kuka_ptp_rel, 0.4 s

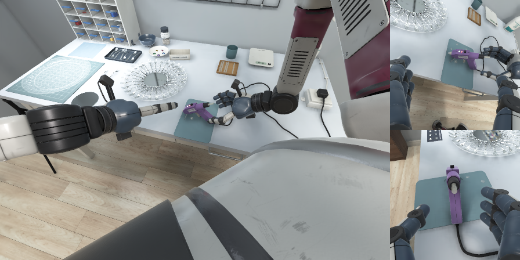R joints 135 24 -24 127 -68 64 85, 502 -313 83, 65 49 -58, 61 -79 3, 79, tips 0 -49 145, 23 48 147, 0 47 147, -23 48 147. L joints 104 30 75 123 37 38 3, 526 -86 184, 41 -70 -58, -58 -69 42, 126, tips 0 76 145, 23 -74 147, 0 -74 147, -23 -74 147. Torso joints 156. Camera 178 -36 536, 51 -29 -81, -50 -87 0

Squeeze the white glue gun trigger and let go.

R: PTP_REL {A1 8.73, A2 -0.92, A3 -10.79, A4 5.29, A5 -8.46, A6 2.70, A7 3.32}
R: GRIP(79.8)
L: PTP_REL {A1 -0.02, A2 -0.01, A3 -0.08, A4 -0.19, A5 0.08, A6 -0.19, A7 -0.09}
